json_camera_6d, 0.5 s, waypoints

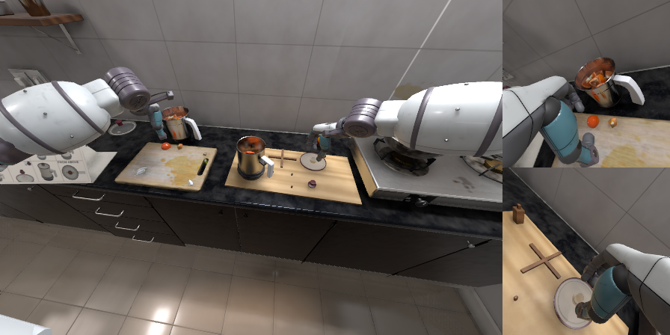R 273 -66 709, 0 69 73, -18 -72 67, 46, tips 21 25 153, 34 91 154, 9 91 155. L -373 -146 703, 1 68 73, 46 64 -61, 31, tips 24 -23 135, 24 -93 137, 9 -54 93. Base. Head 10 47. Camera 548, 0 -68 -73
{"right": {"position": [0.273, -0.066, 0.709], "rotation": [-0.984, 0.129, -0.127, -0.181, -0.716, 0.674], "gripper": 0.046, "thumb": [0.021, 0.025, 0.153], "index": [0.034, 0.091, 0.154], "middle": [0.009, 0.091, 0.155]}, "left": {"position": [-0.373, -0.146, 0.703], "rotation": [0.886, -0.345, 0.310, 0.464, 0.644, -0.609], "gripper": 0.031, "thumb": [0.024, -0.023, 0.135], "index": [0.024, -0.093, 0.137], "middle": [0.009, -0.054, 0.093]}, "base": [0.000, 0.000, 0.000], "head": [0.173, 0.818]}

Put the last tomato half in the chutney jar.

{"right": {"position": [0.273, -0.065, 0.709], "rotation": [-0.983, 0.129, -0.127, -0.181, -0.715, 0.675], "gripper": 0.046, "thumb": [0.021, 0.025, 0.153], "index": [0.034, 0.091, 0.154], "middle": [0.009, 0.091, 0.155]}, "left": {"position": [-0.418, -0.144, 0.768], "rotation": [0.843, -0.393, 0.367, 0.537, 0.616, -0.576], "gripper": 0.031, "thumb": [0.024, -0.023, 0.135], "index": [0.024, -0.093, 0.137], "middle": [0.009, -0.054, 0.092]}, "base": [0.000, 0.000, 0.000], "head": [0.173, 0.817]}
